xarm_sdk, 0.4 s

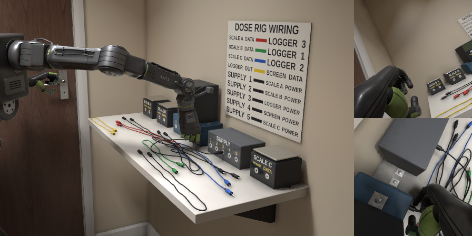R 272 -748 32, 55 25 -80, -62 -52 -59, 11, tips 15 29 107, 18 65 108, 6 43 67, -10 42 59, -22 41 53. L 409 -65 168, 40 -71 -59, -42 43 -80, 9, tips 18 -30 106, 17 -65 108, 6 -43 74, -10 -40 66, -22 -39 60. Base. Camera -1178 -1130 504, 93 28 -25, 29 -96 1
right.set_servo_cartesian([271.9, -747.9, 31.7, -143.6, -7.4, -55.7])
right.set_gripper_position(93)
right.move_thumb(15.3, 28.6, 107.0)
right.move_index(17.8, 64.9, 107.9)
right.move_middle(6.3, 43.5, 66.9)
right.move_ring(-10.3, 41.6, 58.6)
right.move_little(-21.7, 40.6, 53.3)
left.set_servo_cartesian([409.2, -64.6, 168.3, -126.2, -7.2, -145.3])
left.set_gripper_position(81)
left.move_thumb(17.6, -29.8, 106.1)
left.move_index(17.5, -64.6, 108.0)
left.move_middle(6.2, -43.4, 74.1)
left.move_ring(-9.8, -40.0, 66.1)
left.move_little(-21.6, -39.3, 59.5)
base.move(0.0, 0.0, 0.0)

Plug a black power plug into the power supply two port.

right.set_servo_cartesian([249.5, -688.9, 61.3, -150.4, -12.6, -40.0])
right.set_gripper_position(90)
right.move_thumb(17.3, 29.4, 106.6)
right.move_index(16.8, 64.9, 107.9)
right.move_middle(6.3, 43.6, 74.3)
right.move_ring(-10.3, 41.5, 63.7)
right.move_little(-21.1, 38.8, 58.1)
left.set_servo_cartesian([407.3, -63.9, 169.2, -126.2, -7.1, -145.3])
left.move_thumb(17.6, -29.9, 105.8)
left.move_index(17.3, -64.6, 107.2)
left.move_middle(6.1, -43.4, 73.8)
left.move_ring(-9.8, -40.4, 65.9)
left.move_little(-21.4, -39.3, 59.5)
base.move(-0.1, 0.1, 0.0)
